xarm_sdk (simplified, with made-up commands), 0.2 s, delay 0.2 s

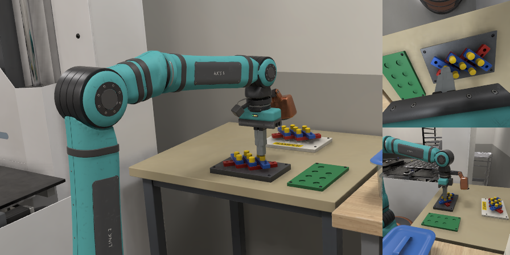R 647 46 67, 0 0 -100, -21 98 0, 0. Camera -495 -1001 549, 63 74 -25, 74 -66 -8
arm.set_servo_cartesian([646.8, 46.0, 66.8, 179.7, -0.2, -167.9])
arm.set_gripper_position(0)

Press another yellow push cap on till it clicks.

arm.set_servo_cartesian([647.5, 44.5, 51.7, 179.8, 0.0, -168.0])
arm.set_gripper_position(1)
